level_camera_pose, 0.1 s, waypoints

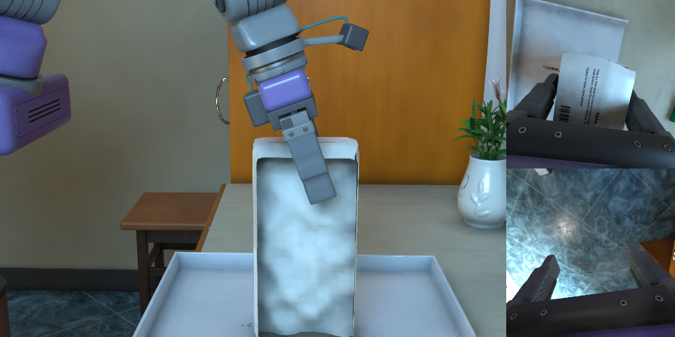R -530 44 732, 0 100 0, 100 0 -6, 94. L 70 189 721, 34 94 -2, -6 0 -100, 88. Camera 385, 0 24 97, 100 1 0
R367511433500600500600500494094 L518547430534594498494500400088

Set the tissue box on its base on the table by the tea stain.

L517547430534594499495500400083
